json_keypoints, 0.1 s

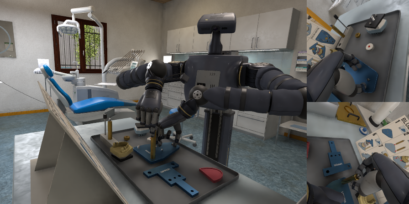R 576 29 115, 0 0 -100, 89 46 0, 10, tips 16 30 124, 16 64 125, 7 45 69, -10 41 62, -21 41 57. L 464 10 32, 0 0 -100, -49 87 0, 40, tips 15 -19 124, 23 -74 125, 6 -74 125, -10 -40 66, -22 -39 59. Camera 1031 389 330, -76 -61 -20, -63 77 3
{"right": {"points": [575.8, 28.4, 235.0, 562.6, 21.9, 115.0, 588.9, 35.7, 115.0], "thumb": [16.1, 29.7, 123.6], "index": [16.1, 64.1, 125.1], "middle": [6.7, 44.7, 69.4], "ring": [-10.1, 40.9, 62.4], "little": [-21.2, 40.6, 56.5]}, "left": {"points": [463.8, 10.3, 152.2, 449.3, 36.4, 32.1, 478.9, -16.1, 32.3], "thumb": [15.0, -19.0, 124.1], "index": [23.4, -74.3, 125.2], "middle": [6.3, -74.4, 125.2], "ring": [-9.9, -40.1, 66.4], "little": [-21.6, -39.2, 59.4]}}

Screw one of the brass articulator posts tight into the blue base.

{"right": {"points": [577.6, 28.7, 234.0, 565.9, 23.0, 114.0, 588.8, 35.0, 114.0], "thumb": [3.7, 33.8, 123.6], "index": [27.9, 60.6, 125.3], "middle": [6.6, 44.6, 68.5], "ring": [-10.1, 40.9, 62.0], "little": [-21.2, 40.6, 56.1]}, "left": {"points": [463.9, 12.9, 141.0, 447.9, 40.8, 21.0, 479.4, -15.1, 21.0], "thumb": [14.3, -15.8, 125.1], "index": [23.1, -74.5, 125.3], "middle": [6.9, -75.2, 126.3], "ring": [-9.9, -40.2, 66.8], "little": [-21.3, -39.2, 59.4]}}
